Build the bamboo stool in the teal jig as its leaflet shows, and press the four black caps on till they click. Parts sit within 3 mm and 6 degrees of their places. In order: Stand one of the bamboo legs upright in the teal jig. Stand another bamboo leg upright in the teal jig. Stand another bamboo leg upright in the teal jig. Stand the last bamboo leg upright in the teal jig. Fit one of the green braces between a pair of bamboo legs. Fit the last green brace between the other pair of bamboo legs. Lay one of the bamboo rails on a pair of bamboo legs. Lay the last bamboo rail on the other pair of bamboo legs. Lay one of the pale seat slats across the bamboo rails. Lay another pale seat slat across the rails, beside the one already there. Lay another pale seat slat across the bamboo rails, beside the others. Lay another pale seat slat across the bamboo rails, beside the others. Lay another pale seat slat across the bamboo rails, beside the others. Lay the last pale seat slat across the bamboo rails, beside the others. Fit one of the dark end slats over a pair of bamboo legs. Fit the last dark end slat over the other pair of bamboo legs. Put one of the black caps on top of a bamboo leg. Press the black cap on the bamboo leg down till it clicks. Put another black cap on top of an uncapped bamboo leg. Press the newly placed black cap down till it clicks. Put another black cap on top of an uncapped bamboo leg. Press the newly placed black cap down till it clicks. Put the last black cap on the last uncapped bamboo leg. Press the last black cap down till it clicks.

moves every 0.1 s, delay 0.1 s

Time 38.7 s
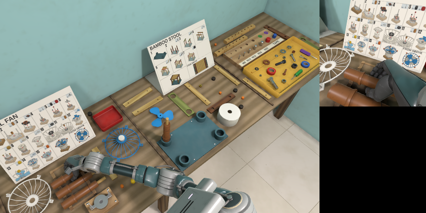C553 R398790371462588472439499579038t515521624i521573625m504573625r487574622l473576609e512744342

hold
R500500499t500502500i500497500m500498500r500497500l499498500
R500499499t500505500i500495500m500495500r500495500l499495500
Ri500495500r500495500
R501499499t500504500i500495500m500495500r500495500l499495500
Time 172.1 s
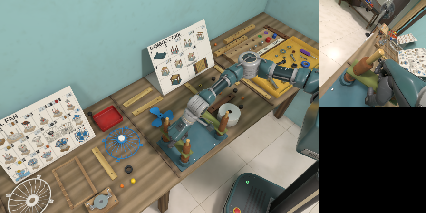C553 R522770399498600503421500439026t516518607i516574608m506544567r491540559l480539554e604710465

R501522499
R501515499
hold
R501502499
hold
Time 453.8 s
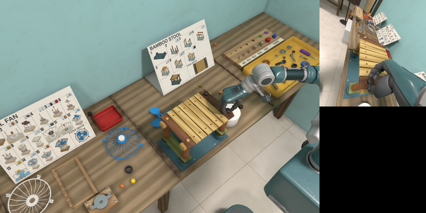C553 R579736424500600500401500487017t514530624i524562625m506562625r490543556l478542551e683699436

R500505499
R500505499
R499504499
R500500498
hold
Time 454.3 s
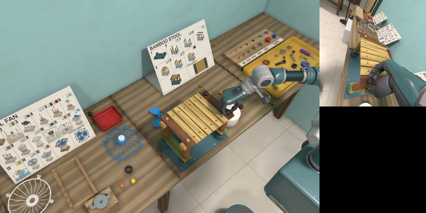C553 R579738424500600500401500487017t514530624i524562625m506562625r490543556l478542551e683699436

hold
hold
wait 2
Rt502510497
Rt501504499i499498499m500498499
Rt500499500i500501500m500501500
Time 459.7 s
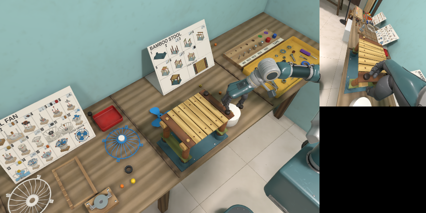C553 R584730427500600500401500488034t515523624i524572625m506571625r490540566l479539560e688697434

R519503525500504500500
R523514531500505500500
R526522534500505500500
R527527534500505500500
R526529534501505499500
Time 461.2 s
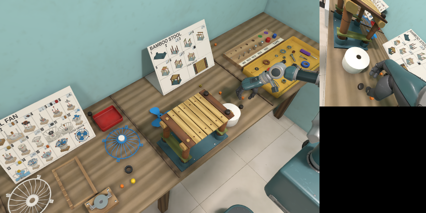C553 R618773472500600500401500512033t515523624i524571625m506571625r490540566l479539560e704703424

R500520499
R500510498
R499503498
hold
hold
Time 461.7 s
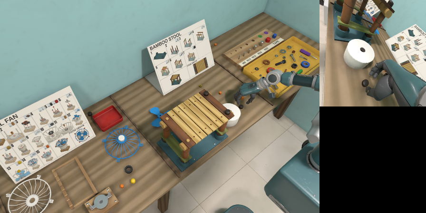C553 R618783473500600500401500513033t515523624i524571625m506571625r490540566l479539560e702706425

hold
hold
hold
R499498499
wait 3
R500503498
R500508498
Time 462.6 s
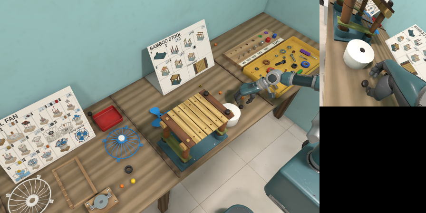C553 R618783473500600500401500513033t515523624i524571625m506571625r490540566l479539560e702706425

R500513498
R500515499
R500512499
R500507498
R500503498
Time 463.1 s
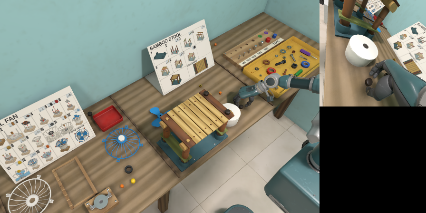C553 R618789472500600500401500513033t515523624i524571625m506571625r490540566l479539560e701708425

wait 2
R500499499
hold
R500501499
R500504499
R499505498
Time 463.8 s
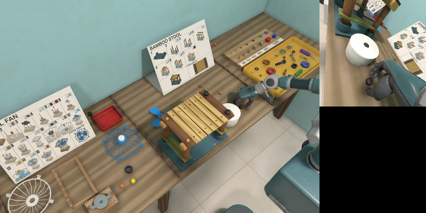C553 R619790473500600500401500513033t515523624i524571625m506571625r490540566l479539560e700708425

R499505498
R499505498
R500499498
hold
hold
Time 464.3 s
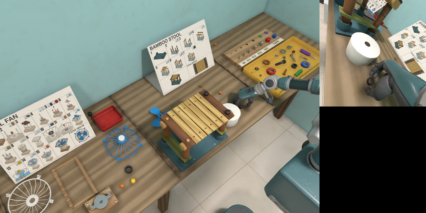C553 R618792472500600500401500513033t515523624i524571625m506571625r490540566l479539560e700709426

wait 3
Rt500502500i500498500m500498500
Rt500505500i500495500m500495500
Ri500495500
Rt500505500i500495500m500495500
Rt500504500i500495500m500495500
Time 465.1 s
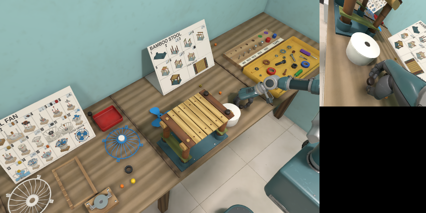C553 R618792472500600500401500513025t515526624i524566625m506566625r490540566l479539560e700709426

Rt500504500i500495500m500495500
Rt500502500i500495500m500495500
Rt500501500i500499500m500499500
Rt500506498i499498499m500498498r500500499l500500499
Rt501511497i499496498m500496498r500500497l500500497
Rt501513496i499495498m500495497l501500497
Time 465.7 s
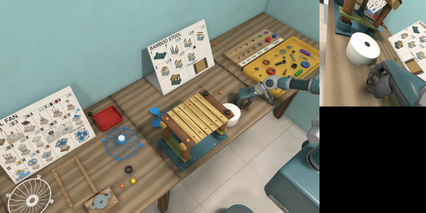C553 R618792472500600500401500513020t515528625i524562626m506563626r490540566l479539560e700709426

Rr500500497
Rt501511497i499494498m500494498r500500497l501501497
hold
Rr500500497
Rr500500497l500500498
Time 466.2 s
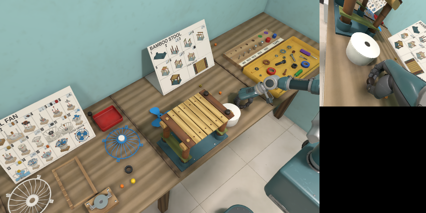C553 R618792472500600500401500513018t515530624i524562625m507562625r491540561l479540555e700709426

R500496499
R500492499r499501497l500500498
R499482499
R499473499
R499462498r500501499l500501499
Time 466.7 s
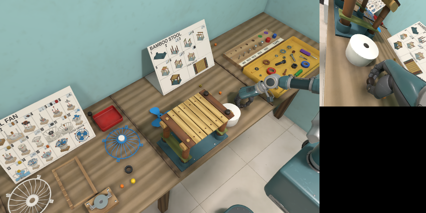C553 R618788472500600500401500513018t515530624i524562625m507562625r490541557l479540552e701708425

R498454497
R495450495
R492450491499499499500r500502499l500501499
R487451486499498499500
R483452483500498500500
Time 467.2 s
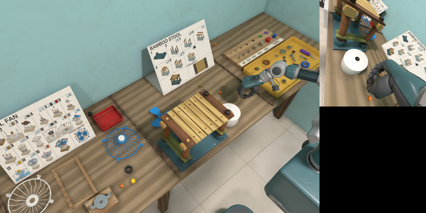C553 R616765471500600500401500512018t515530624i524562625m507562625r490542556l478541551e705702423

R481453480500497500500
R479454479500497500500
R478455479500497500500e491494508
R478455478500497500500e488491510
R479456477499497500500
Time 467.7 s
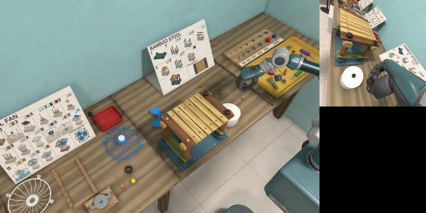C553 R606740461500600501400500508018t515530624i524562625m507562625r490543556l478542551e702698425

R477458476499497500500
R474466474500497500500
R471475470500498500500
R467485467500498500500
R464492463500497500500
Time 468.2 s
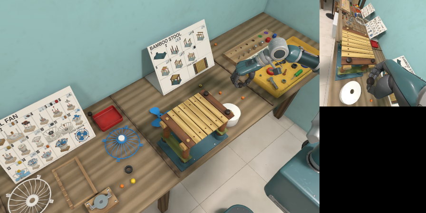C553 R593720448500600500400500503018t515530624i524562625m507562625r490543556l478542551e692695432

R463497461500497500500
R462499461500497500500
R462500461500497501500
R462500460500497501500
R462500460500497500500
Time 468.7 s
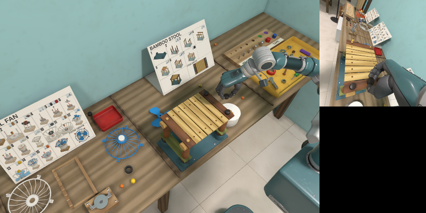C553 R573718429501600500400501497018t515530624i524562625m507562625r490543556l478542551e673694440

R461500460500497500500e457491507
R461500461e456489504
R462501461500498501500e454494501
R462503461500497501500e452498498
R463503461500497500500e452495495
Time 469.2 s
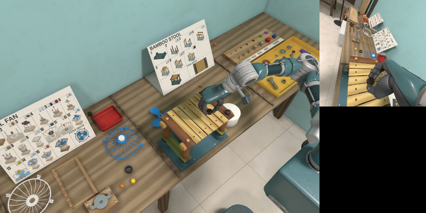C553 R552719408501600500400501493018t515530624i524562625m507562625r490543556l478542551e648691443

R465505463500497500500
R468508466500497501500
R475511473
R482512481500499501500
R490511489
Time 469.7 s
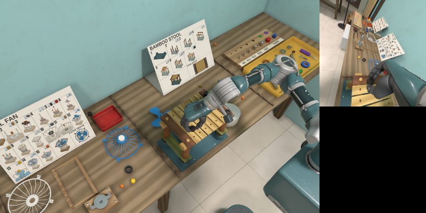C553 R534723391500600500401500488018t515530624i524562625m507562625r490543556l478542551e625690439

R496509494
R499505497500500500500t500510498i499495499
hold
hold
hold
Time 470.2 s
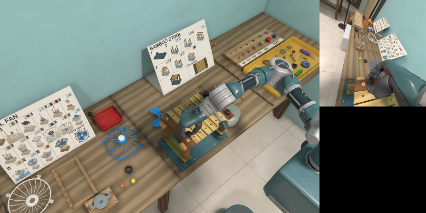C553 R531727388500600500401500487018t515529624i524562625m507562625r490543556l478542551e621692438

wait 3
R500500499
hold
hold
R500505498
R501510497
R501515497
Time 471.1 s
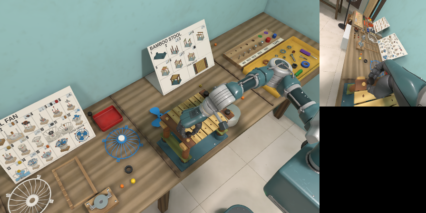C553 R531728388500600500401500487018t515529624i524562625m507562625r490543556l478542551e622693438

R500517498
R500514498
R500509498
R500505498
hold
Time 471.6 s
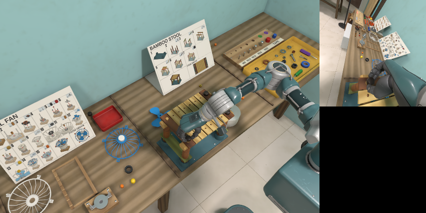C553 R531735388500600500401500487018t515529624i524562625m507562625r490543556l478542551e622697438

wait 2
R500501498
R500503498
R500504498
R500504499
R500505499
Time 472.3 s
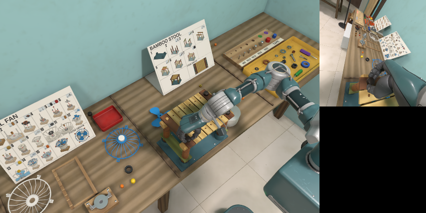C553 R531736388500600500401500487018t515529624i524562625m507562625r490543556l478542551e622698438

R500505499
R500505498
R500505498e500498500
R500500498e500500500
Re499504499
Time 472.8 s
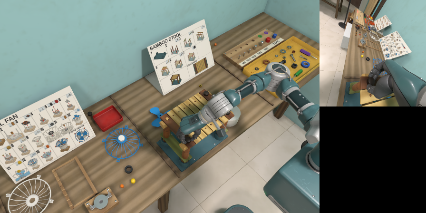C553 R531738388500600500401500487018t515529624i524562625m507562625r490543556l478542551e622698438

hold
hold
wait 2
Rm499495498
Rt500505499i500498499m500497499
Rt500499500i500501500m501500500
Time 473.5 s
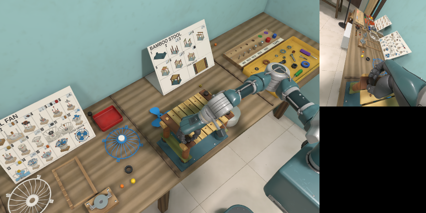C553 R531738388500600500401500487018t515529624i524562625m506562625r490543556l478542551e622699438

Rm501501500
Rt500498500i500502500m500502500
Rt500498500i500502500m500503500
Rt500497500i500504500m500504500
Rt500498500i500504500r500499501l500499501
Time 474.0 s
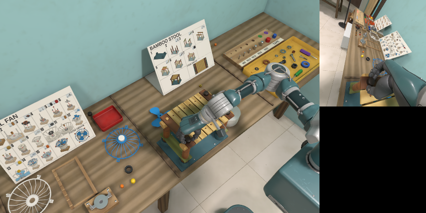C553 R531738388500600500401500487023t515526625i524564625m507565625r490543556l478542551e622699438

Rt500499500r500499502
hold
Rr500499502l501500501
Rl501500502
Rr500500501
R500499499
hold
R500496498r500500502l500499501
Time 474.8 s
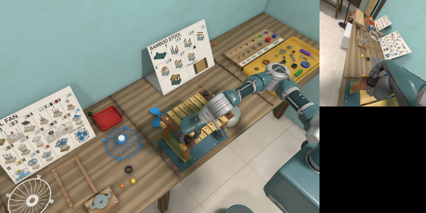C553 R531738388500600500401500487028t515525625i524568625m507567625r490542559l479541553e622699438

R500492498t500501500m499501500l500499504
R502489500
R507489503r500500502l500499504
R510491505l500500502
R510495505r500500502
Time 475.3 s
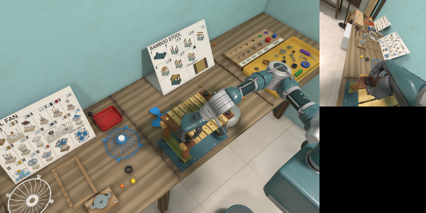C553 R533734388500600500401500487027t515526625i524568625m506568625r490542561l478539557e624697439

R506499502r499500502l501500501
R502500500
Rr500500502
hold
Rr500499501
R500501499r500499501
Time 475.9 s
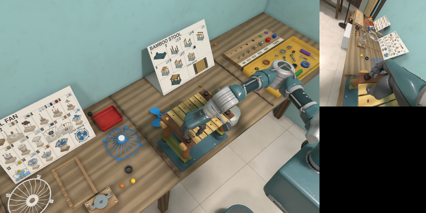C553 R536733390500600500401500487027t515526625i524568625m506568625r490542565l479539559e627697440

R500504499
R500506498
R500505498
R500505498
R500507498
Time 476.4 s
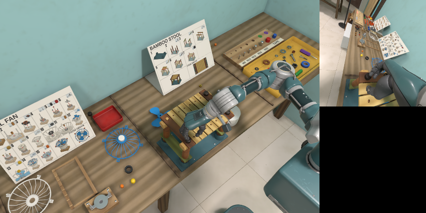C553 R536734390500600500401500487027t515526625i524568625m506568625r490541565l479539559e627698440

R501508498500500499500
R501510499
R501511499
R500500499500500499500
Ri500503502
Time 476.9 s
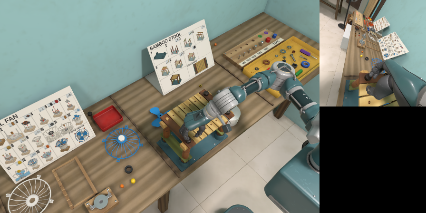C553 R535735390499600499401498487026t515526625i524566624m506568625r490541565l479539559e627699440

hold
R501501498501500499500
Ri500501500
hold
R501500498
R501496498501500498500
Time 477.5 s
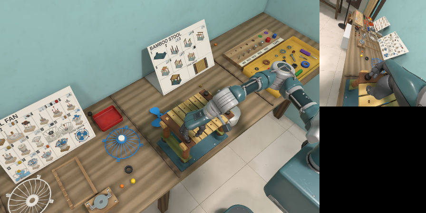C553 R535735390499600499401499487028t515526625i523568626m506568625r490541565l479539559e627699440

R501491499
R502483503i500499500
R505479510501499501500
R509479519503498501500
R514484528504498501500
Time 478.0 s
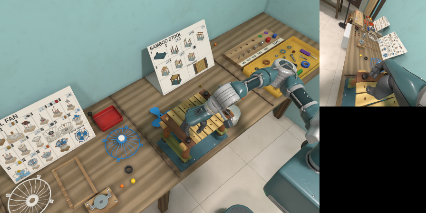C553 R537728393500600501401500487027t515526625i524568626m506568625r490541565l479539559e628695440

R518491538505497501500
R521497545505496501500
R522500547506496501500e539504504
R522501547506496502500e539501502
R522501547506496502500
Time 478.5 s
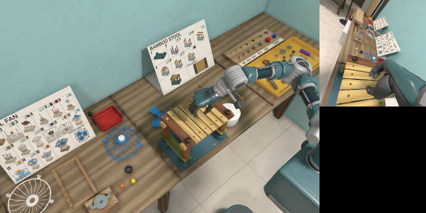C553 R547724414498600509402499481027t515526625i524568626m506568625r490541565l479539559e646694443

R522501547506496501500
R523501547506495501500
R523501548506495502500
R523501548507496502500
R522501547507496501500
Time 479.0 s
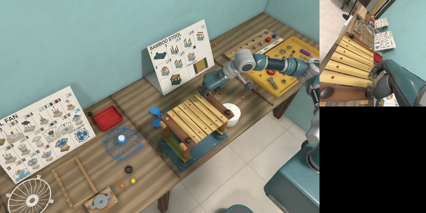C553 R559725441493598519404498472027t515526625i524568626m506568625r490541565l479539559e664697442

R522501547506496501500
R522501547506496502500e516502496
R523501548506496502500e515500496
R522500546506496501500
R519501540506496501500
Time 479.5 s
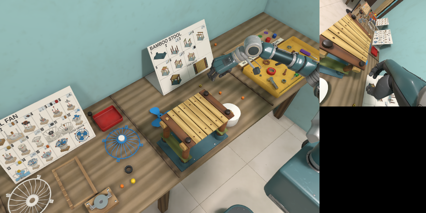C553 R572725468488595529406499465027t515526625i524568626m506568625r490541565l479539559e673698440

R516500533505497501500
R512500523503498501500
R507499514502499500500
R503499505
R500499500501500500500
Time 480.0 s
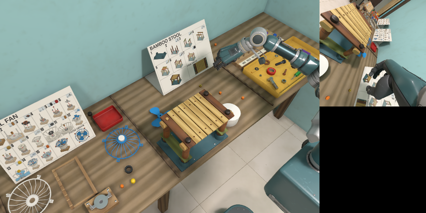C553 R579726484484593535408500460027t515526625i524568626m506568625r490541565l479539559e675699439

hold
hold
Ri500501500
Rt500495501i500507502m500495497
Rt500483502i497519502m499483484
Rt500471500i497530500m499475465
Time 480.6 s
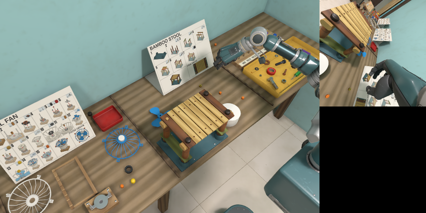C553 R580726485484592535408500460033t515520626i523576627m506561620r490541565l479539559e675699439

Rt501468498i494528497m500481456
Rt500477497i494519496m501492470
Rm501500484
Rt500496499m501501494
hold
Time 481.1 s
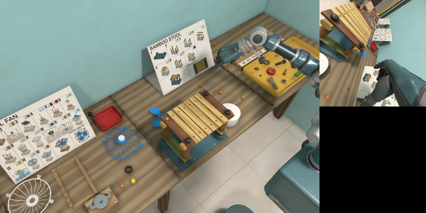C553 R580726485484592535408500460071t515488623i516605624m506543577r490541565l479539559e675699439

hold
B502504500
B504509500
B507516500
B510522500
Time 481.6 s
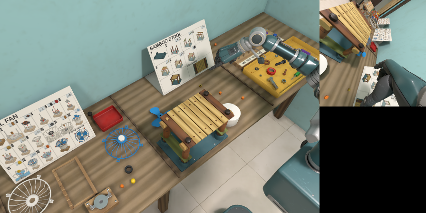C553 R577726484484592535408500460072t515488623i516605624m507543574r490541565l479539559e673699439

B513529500
B516534501
B518539501
B520544500
B522549500
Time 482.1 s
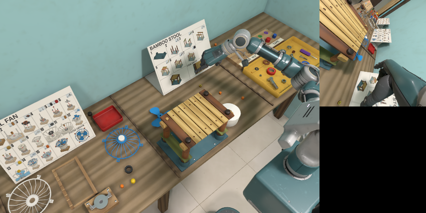C553 R558726480484592535408500460072t515488623i516605624m507543574r490541565l479539559e655699435

B524553500
B525556500
B527559500
B528562500
B529565500
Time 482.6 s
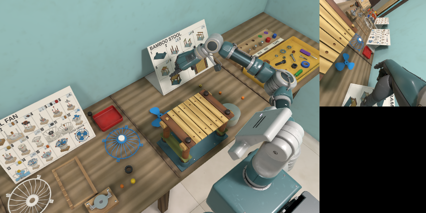C553 R526725473484592535408500460072t515488623i516605624m507543574r490541565l479539559e625699428

B529566500
B530567501
B530567501
B530566500
B530565500
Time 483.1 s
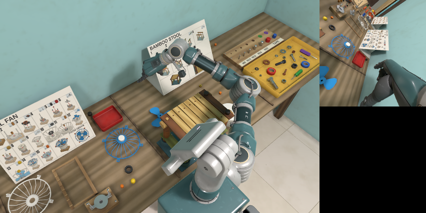C553 R487726464484592535408500460072t515488623i516605624m507543574r490541565l479539559e587699419

B529564500
B528562501
B527559501
B525556500
B524552500
